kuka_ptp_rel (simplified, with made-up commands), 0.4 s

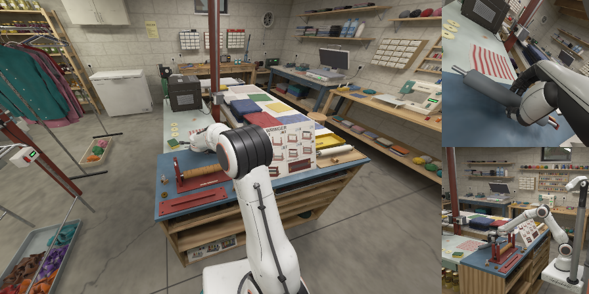R joints -16 29 97 -88 34 94, 798 101 53, 27 -9 -96, 89 -36 29, 37, tips 21 37 176, 33 96 178, 8 96 178, -14 60 80, -31 60 73. Torso joints 457. Base. Camera 28 143 675, 77 -13 -62, -16 -99 0

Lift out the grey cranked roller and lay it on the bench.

PTP_REL {A1 0.06, A2 1.19, A3 -0.07, A4 -1.39, A5 -0.23, A6 1.67}
GRIP(23.0)
SET_thumb({thumb_x -3.4, thumb_y -25.7, thumb_z 11.8})
SET_index({index_x 1.3, index_y 13.3, index_z 4.1})
SET_middle({middle_x 0.6, middle_y 12.2, middle_z 5.3})
